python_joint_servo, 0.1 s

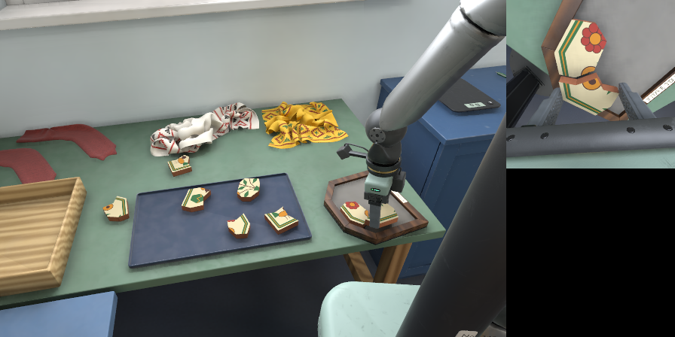R joints 13 27 31 137 -40 32 -12, 359 63 52, -5 -13 -99, 91 -42 1, 77. Torso joints 455. Base. Camera -227 289 650, 77 9 -63, 9 -100 -3
arm.servo_j([0.219, 0.469, 0.546, 2.385, -0.702, 0.553, -0.214])
arm.gripper.move(0.077)
torso.move(0.455)
base.move(0.000, 0.000, 0.000)

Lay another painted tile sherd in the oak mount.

arm.servo_j([0.204, 0.481, 0.531, 2.387, -0.722, 0.539, -0.196])
arm.gripper.move(0.067)
